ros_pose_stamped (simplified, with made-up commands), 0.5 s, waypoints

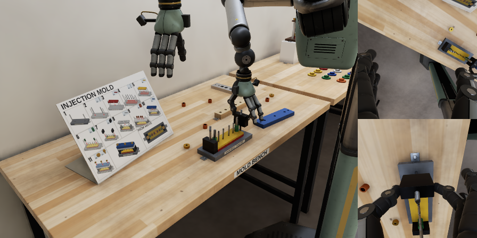R 306 -15 105, -1 4 -100, -92 39 3, 50, tips 0 -35 145, 23 78 145, 0 32 147, -23 79 145. L 438 350 413, 0 0 -100, 0 -100 0, 126, tips 0 76 145, 23 -74 147, 0 -74 147, -23 -74 147. Base. Camera 92 1113 655, 36 -82 -45, -92 -38 -4
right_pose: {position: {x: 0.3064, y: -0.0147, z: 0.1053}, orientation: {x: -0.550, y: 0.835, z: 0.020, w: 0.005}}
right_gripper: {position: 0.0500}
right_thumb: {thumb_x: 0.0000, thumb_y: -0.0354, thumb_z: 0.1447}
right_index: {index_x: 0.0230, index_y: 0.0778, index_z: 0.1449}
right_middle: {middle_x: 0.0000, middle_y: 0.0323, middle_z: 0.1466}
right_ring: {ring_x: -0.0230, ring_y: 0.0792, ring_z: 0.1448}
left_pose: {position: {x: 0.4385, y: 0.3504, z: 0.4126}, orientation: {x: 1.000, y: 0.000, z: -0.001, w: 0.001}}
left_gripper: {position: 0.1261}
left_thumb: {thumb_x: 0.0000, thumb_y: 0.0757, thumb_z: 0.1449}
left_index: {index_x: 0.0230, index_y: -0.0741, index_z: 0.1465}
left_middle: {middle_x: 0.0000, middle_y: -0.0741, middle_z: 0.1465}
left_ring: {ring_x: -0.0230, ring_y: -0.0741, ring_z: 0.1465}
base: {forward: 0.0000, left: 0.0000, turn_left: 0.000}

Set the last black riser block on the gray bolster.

right_pose: {position: {x: 0.3063, y: -0.0142, z: 0.0685}, orientation: {x: -0.549, y: 0.835, z: 0.016, w: 0.007}}
right_gripper: {position: 0.0355}
right_thumb: {thumb_x: 0.0000, thumb_y: -0.0190, thumb_z: 0.1409}
right_index: {index_x: 0.0230, index_y: 0.0782, index_z: 0.1447}
right_middle: {middle_x: 0.0000, middle_y: 0.0071, middle_z: 0.1396}
right_ring: {ring_x: -0.0230, ring_y: 0.0788, ring_z: 0.1450}
left_pose: {position: {x: 0.4385, y: 0.3494, z: 0.4128}, orientation: {x: 1.000, y: 0.000, z: 0.000, w: 0.000}}
